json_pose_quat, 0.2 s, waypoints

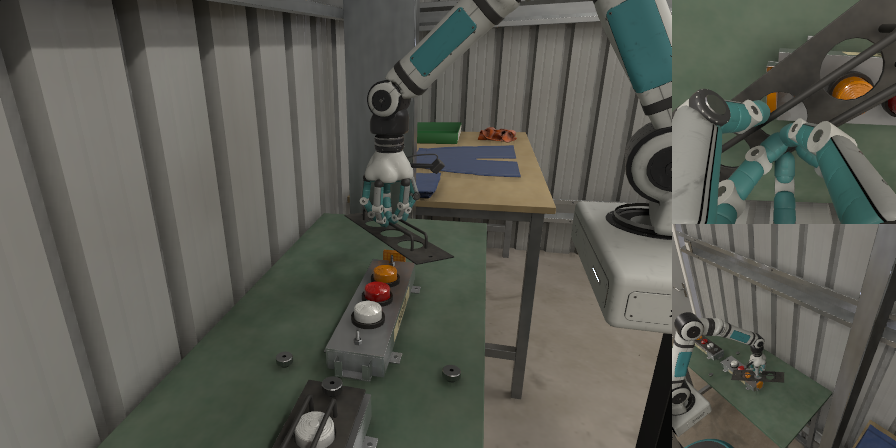R 523 -96 145, 0 -1 -100, 78 63 0, 31, tips 0 -32 146, 7 -2 146, 11 16 145, -11 16 144, -4 -1 145. Base. Camera 338 824 490, 29 -89 -35, -95 -30 -4
{"arm": {"position": [0.523, -0.096, 0.145], "rotation": [0.003, 0.430, 0.903, -0.002], "gripper": 0.031, "thumb": [0.000, -0.032, 0.146], "index": [0.007, -0.002, 0.146], "middle": [0.011, 0.016, 0.145], "ring": [-0.011, 0.016, 0.144], "little": [-0.004, -0.001, 0.145]}, "base": [0.000, 0.000, 0.000]}

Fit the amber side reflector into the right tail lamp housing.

{"arm": {"position": [0.521, -0.012, 0.138], "rotation": [0.001, 0.579, 0.815, 0.002], "gripper": 0.017, "thumb": [0.000, -0.017, 0.140], "index": [-0.012, 0.004, 0.132], "middle": [0.007, -0.002, 0.136], "ring": [-0.009, 0.002, 0.137], "little": [0.015, 0.004, 0.132]}, "base": [0.000, -0.001, 0.000]}
